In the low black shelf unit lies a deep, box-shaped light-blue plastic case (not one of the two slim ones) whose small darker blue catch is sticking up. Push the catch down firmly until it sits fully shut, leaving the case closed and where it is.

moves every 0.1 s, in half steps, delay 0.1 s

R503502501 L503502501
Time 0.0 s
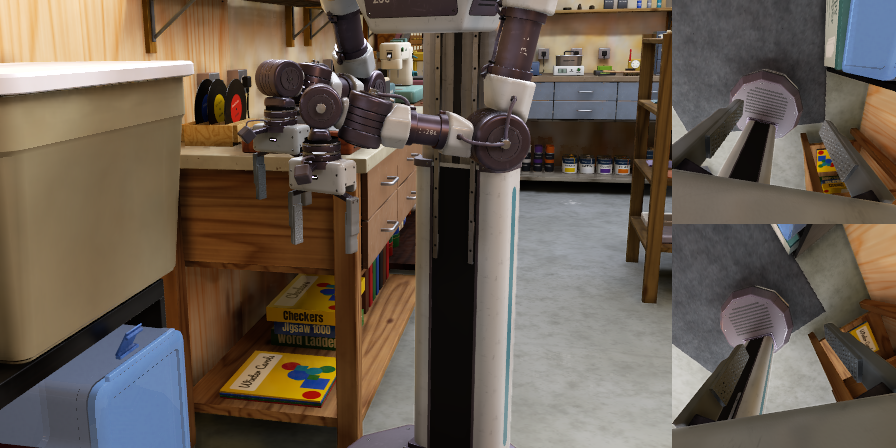C513 R473577619500600500419500559104e513530680 L493586564500600500419500559104e566544572

R503506501 L503504501
R502514499e495512502 L502514499e496510502
R502524499e494526501 L502526499e496524502
R501534502e495536502 L500536500e496536502
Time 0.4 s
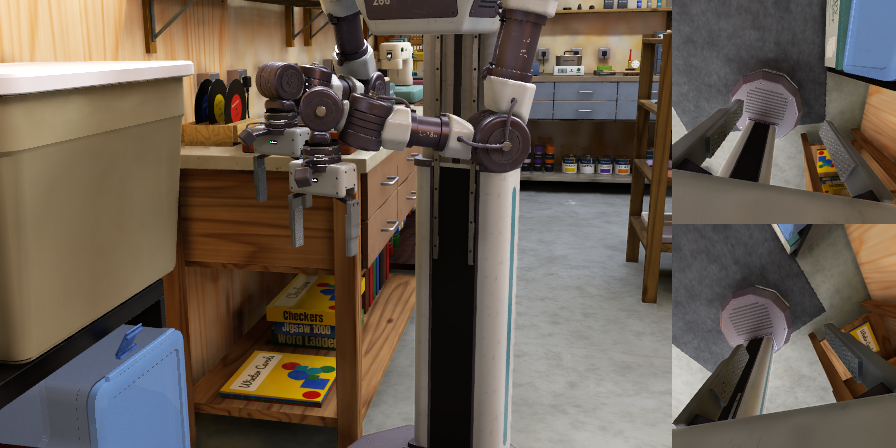C513 R473580619500600500419500559104e513532680 L493589564500600500419500559104e566547572

R501544502e496540502 L500544500e497540499
R500554500e498542501 L501552502e500542500
R502554499e498542501 L503552501e500542500
R503546501e496540502 L503546501e498542501
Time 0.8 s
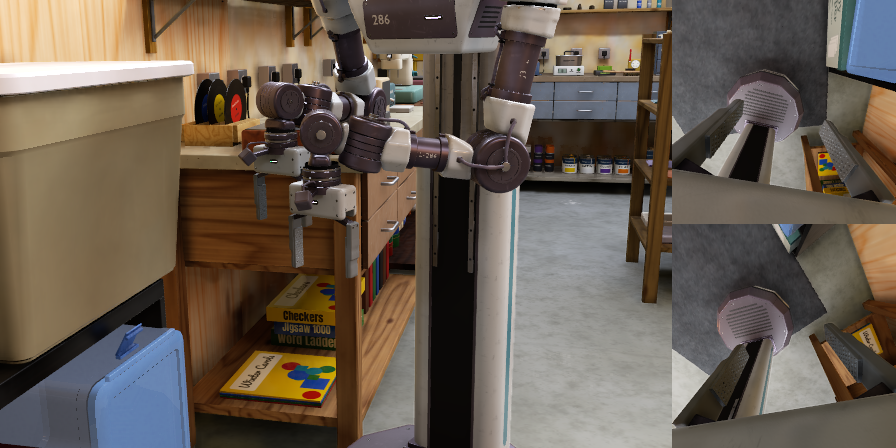C513 R473591619500600500419500559104e514541680 L493599564500600500419500559104e566556572

R503542501e495540502 L502542499e498540501
R503542501e496540502 L502542499e496540502
R500540500e495540502 L502540499e496540502
R500542500e495540502 L501542502e496540502
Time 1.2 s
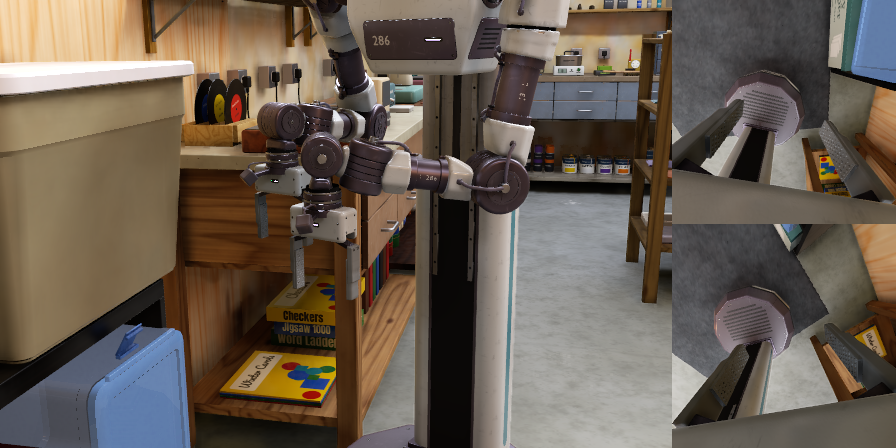C513 R473599619500600500419500559104e514550680 L493608564500600500419500559104e566564572

R502540499e495540502 L501540502e496540502
R503540501e495540502 L502540499e498540501
R501542502e495540502 L502542499e498540501
R501544502e496540502 L502544499e498540501
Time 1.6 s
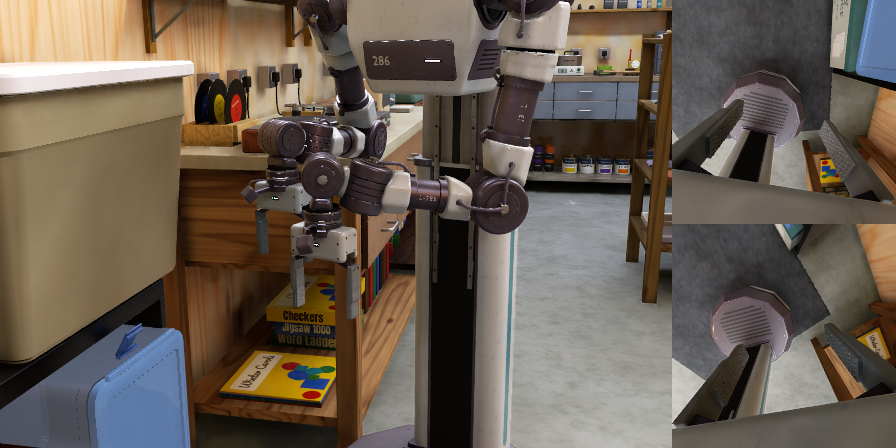C513 R473608619500600500419500559104e514559680 L493617564500600500419500559104e566573572

R502542499e495540502 L500542500e496540502
R502542499e495540502 L500542500e496540502
R502542499e495540502 L502540499e498540501
R501540502e495540502 L503540501e498540501
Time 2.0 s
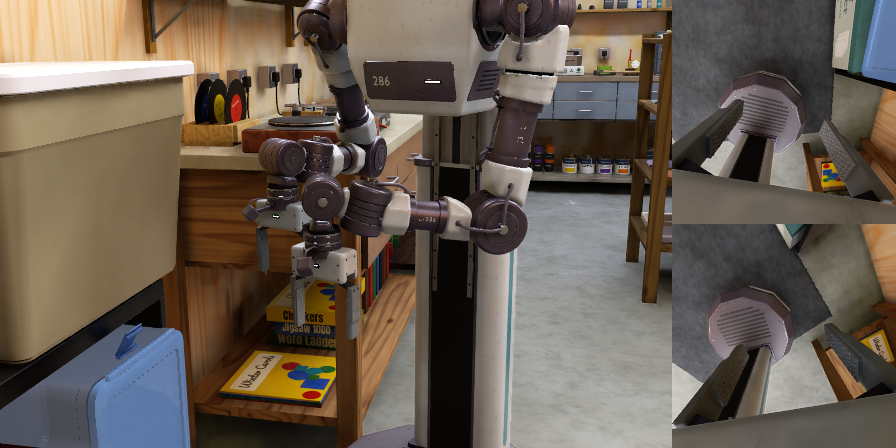C513 R473617619500600500419500559104e514568680 L493626564500600500419500559104e566582572

R501540502e495540502 L503542501e498540501
R501536502e493540503 L503538501e496540502
R502528499e491538504 L500526500e495538502
R502516499e491524504 L500514500e495522502
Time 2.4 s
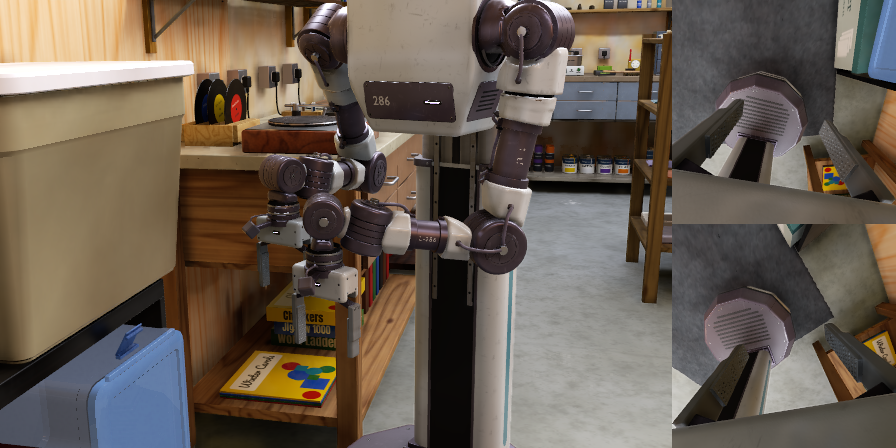C513 R473624619500600500419500559104e513576680 L493633564500600500419500559104e566591572

hold
hold
hold
hold
L477500493494506505460
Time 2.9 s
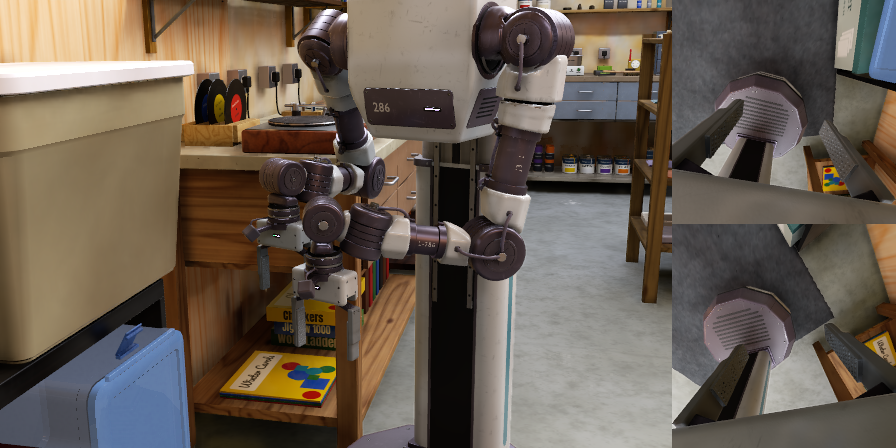C513 R473625619500600500419500559104e513577680 L493633564500600500419500559104e566591572

L452494487485512511460
L434490482481518515460
L427488480480522518460
L428488482480524520460
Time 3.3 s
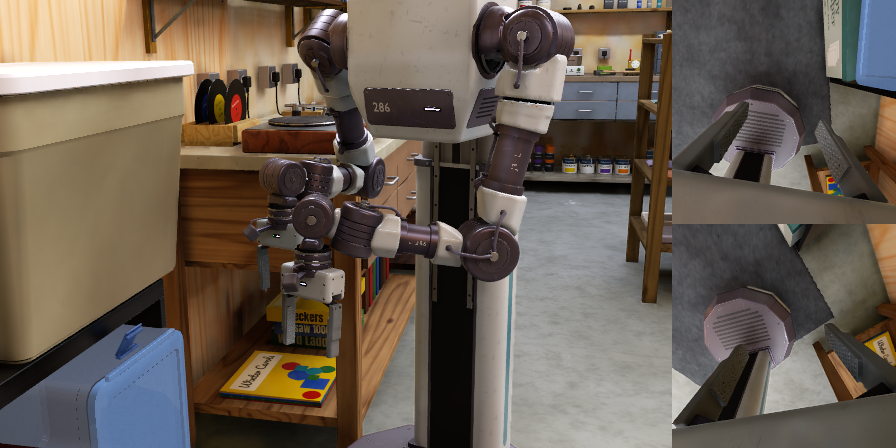C513 R473625619500600500419500559104e513577680 L482632561491599489426501567081e559590563

L431488483483528521460
L433486482483528521460
L432486485485530520460
L432488487488530521460
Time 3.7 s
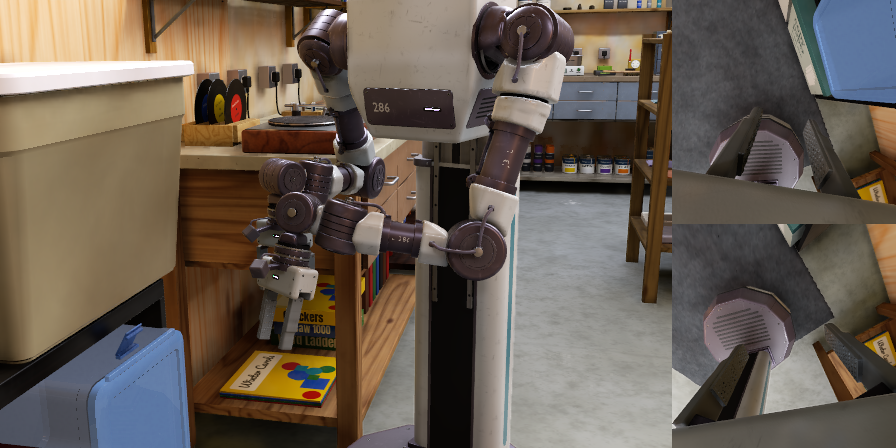C513 R473625619500600500419500559104e513577680 L466628557474594480441501581045e554587553

L434488490488530523460
L437486491490530522500
L439486491490530522500
L439486492492530521500
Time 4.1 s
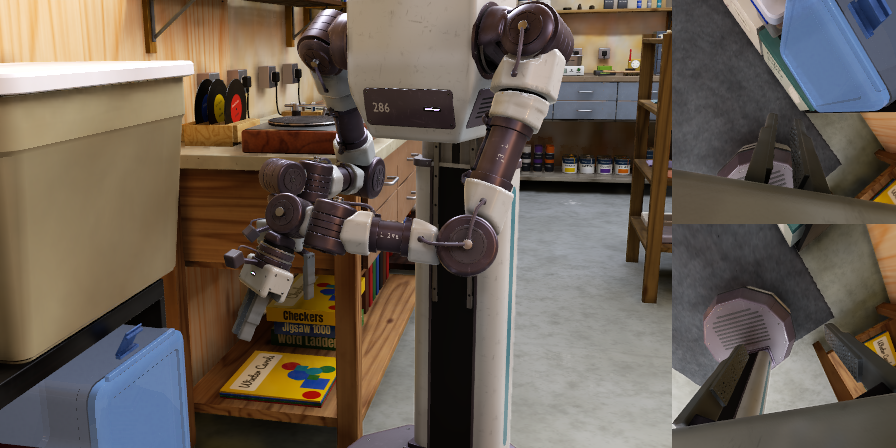C513 R473625619500600500419500559104e513577680 L451625555455587480460500592009e550583545

L439486492493532523500
L440486494496532524500
L443486495497530523500
L444486497497532521500
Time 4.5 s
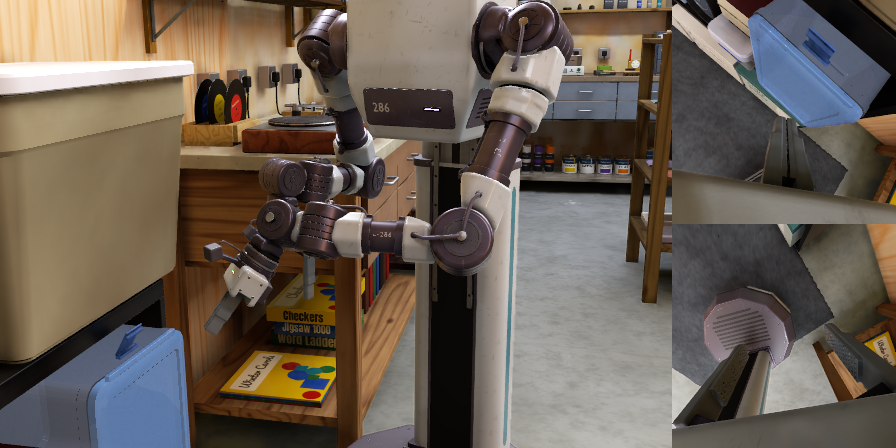C513 R473625619500600500419500559104e513577680 L438622553438577489483500598000e547579539

L444486497498532521500e479478472
L445486499501532522500
L447486500502532523500
L447486500504532523500
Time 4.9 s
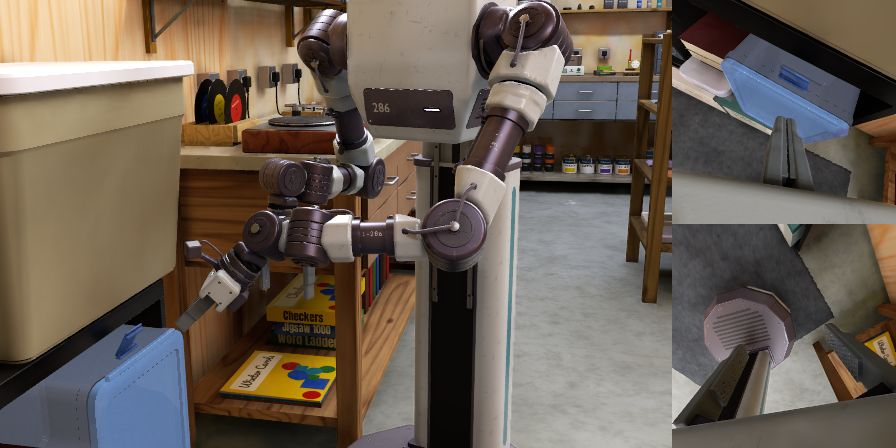C513 R473625619500600500419500559104e513577680 L426619553426567505507500600000e542575534

L449486499505532520500
L460488499503526516500
L474492501503518512500
L489496501
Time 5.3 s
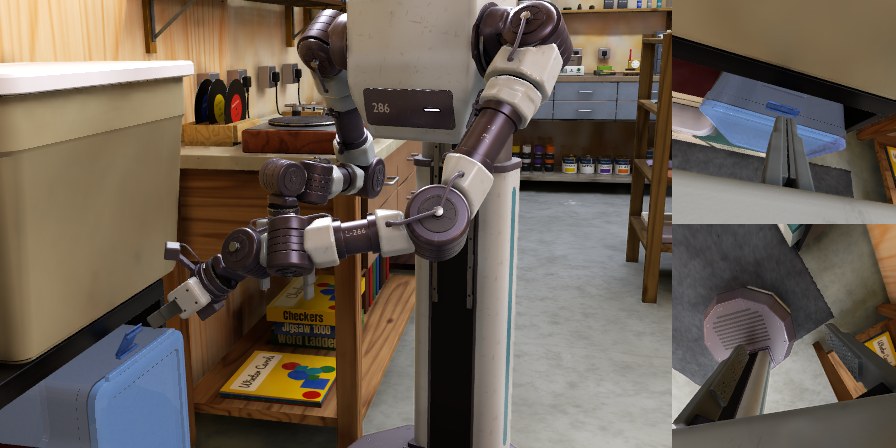C513 R473625619500600500419500559104e513577680 L416616553420556522527500596000e535569532

hold
hold
hold
L500502500
hold
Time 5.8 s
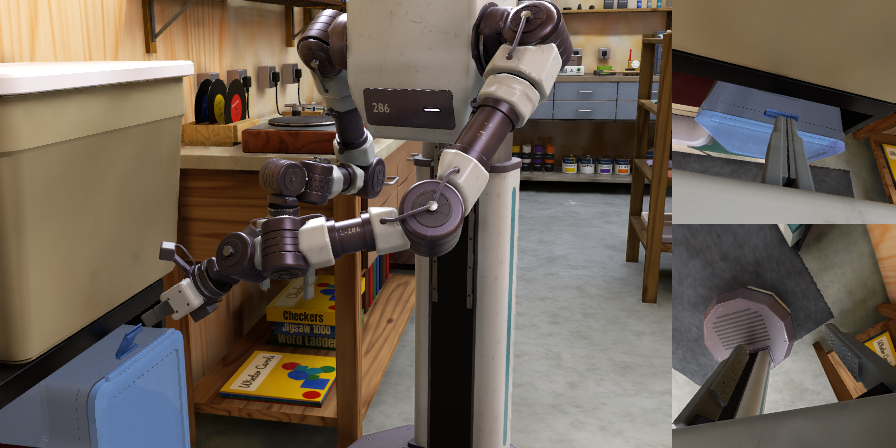C513 R473625619500600500419500559104e513577680 L415616553420555524529500596000e534569532

L492500501501502502500
L478502505
L467502510
L462500513
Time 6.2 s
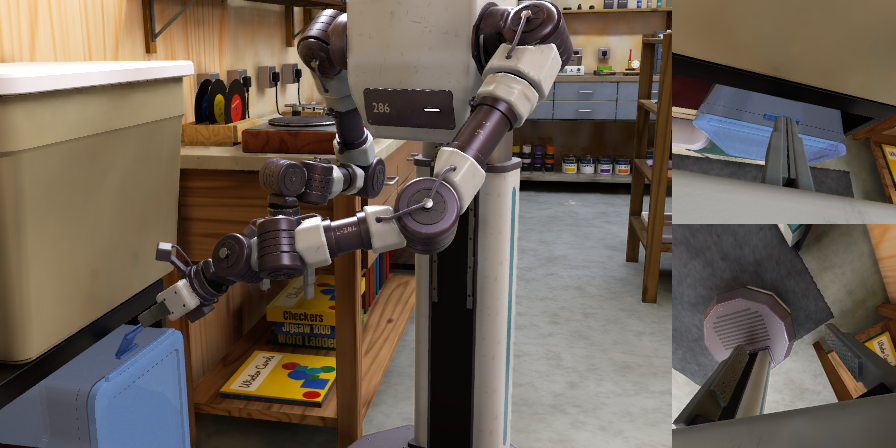C513 R473625619500600500419500559104e513577680 L411616554420554525530499595000e529566534

L469502510498500501500
L478506505
L488510503
L496512502
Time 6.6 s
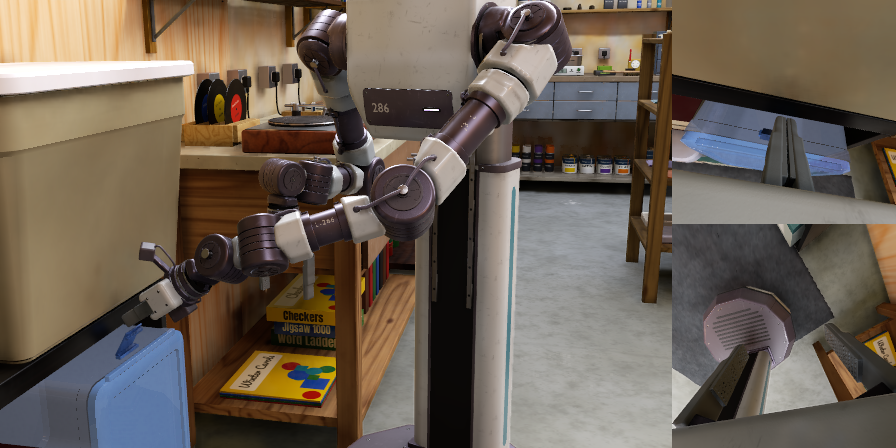C513 R473625619500600500419500559104e513577680 L405616556420554525530500595000e523563538

L508514499
L518516496
L523518494
L523524492
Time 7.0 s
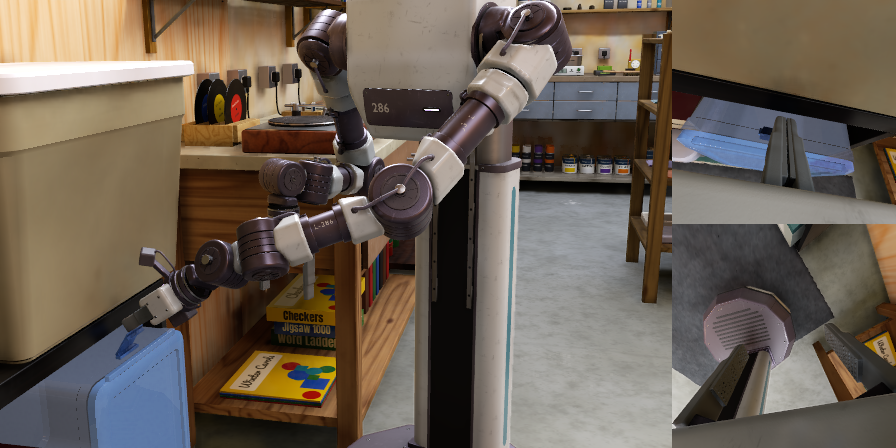C513 R473625619500600500419500559104e513577680 L407619555420554525530500595000e526565538

L519526494
L515526495
L510524498
L505522498
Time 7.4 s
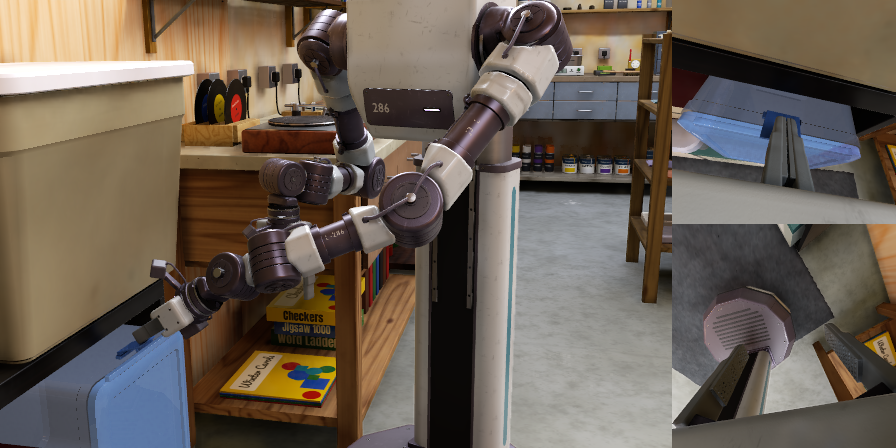C513 R473625619500600500419500559104e513577680 L411624554420554525530500595000e528567538

L502522499
L502528499
L502532499
hold
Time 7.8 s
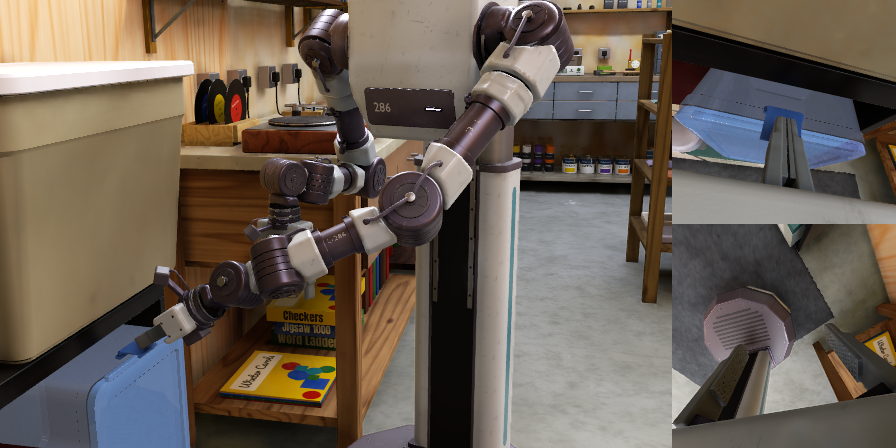C513 R473625619500600500419500559104e513577680 L411626554419552525530501595000e527567539

hold
hold
L504512498
L508496499500500496540
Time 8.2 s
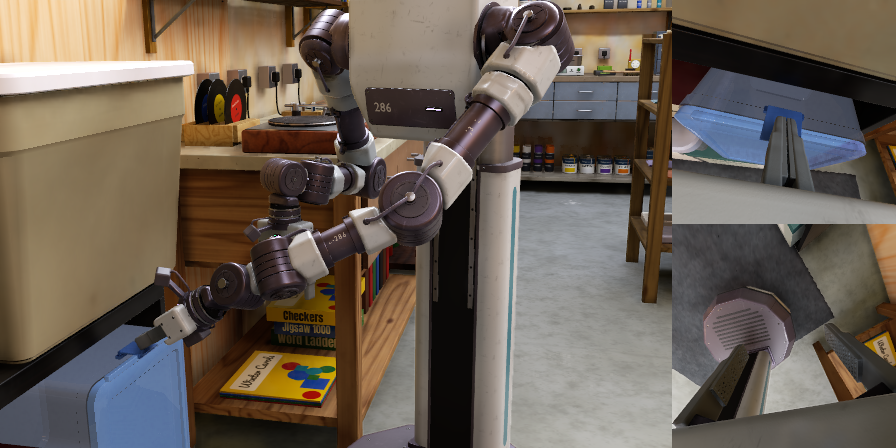C513 R473625619500600500419500559104e513578680 L411626554419553525530501595000e527567539

L517476494501500497540
L530458493500500500540
R505500502 L543454489500500500540
L552456485500500500540e557508452
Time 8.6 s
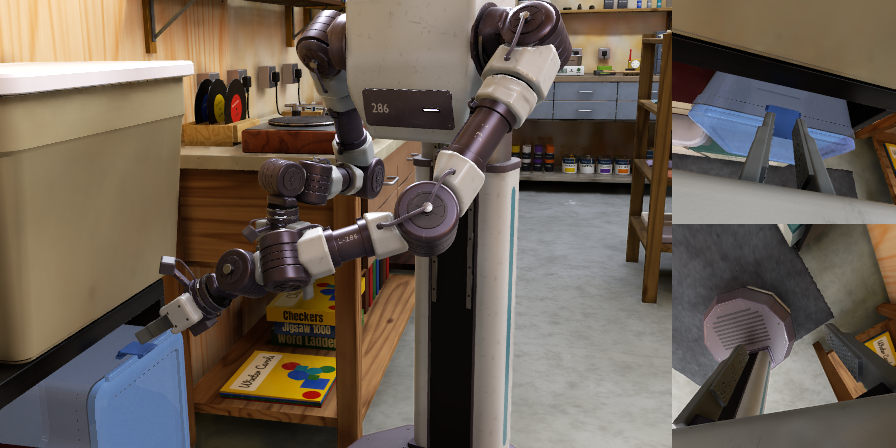C513 R473625619500600500419500559104e513577680 L417619552420554525530500595033e536571532

L558460482500502500540
L560468482500502500540
L558474482500500500540
L551480486501500502540
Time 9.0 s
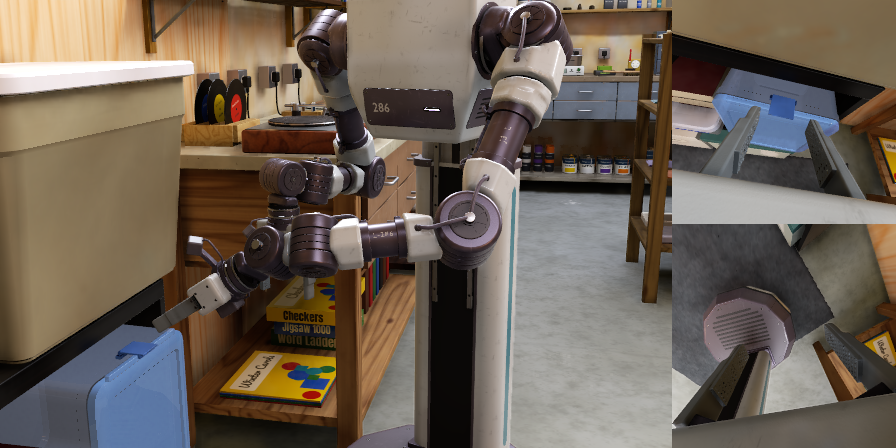C513 R473625619500600500419500559104e513577680 L429611548420555525530500595069e549572524

L537486490501500502535
L525494493
L514500498
hold
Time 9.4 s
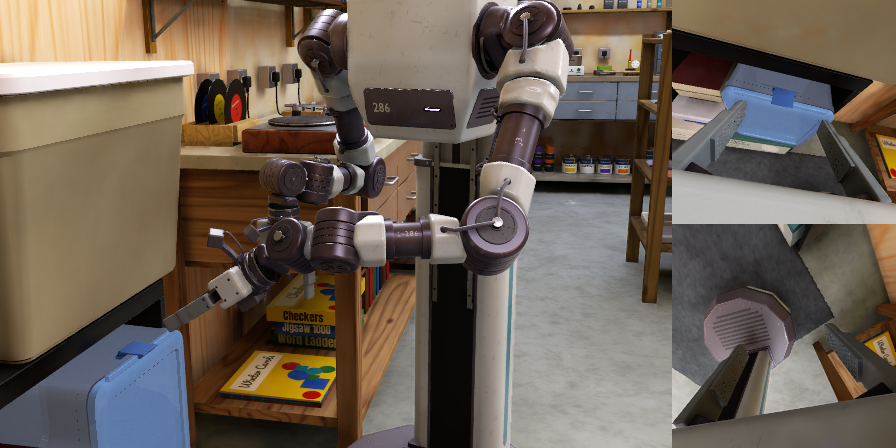C513 R473625619500600500419500559104e513577680 L435609546420554525530500595104e555573521

hold
hold
L500500500
hold
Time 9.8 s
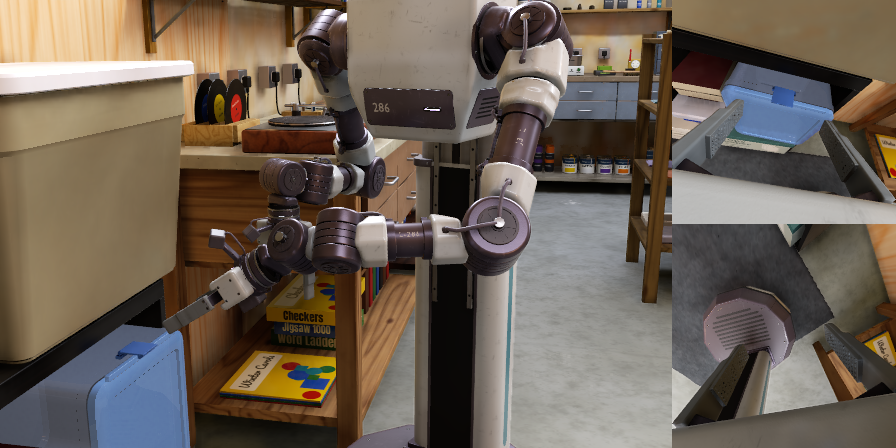C513 R473625619500600500419500559104e513577680 L435609546420554525530500595104e555573521

hold
hold
hold
hold
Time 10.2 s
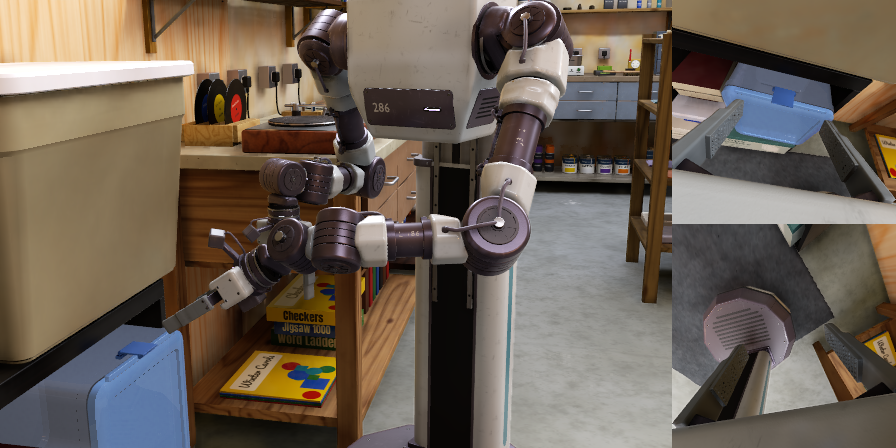C513 R473625619500600500419500559104e513577680 L435609546420554525530500595104e555573521

done
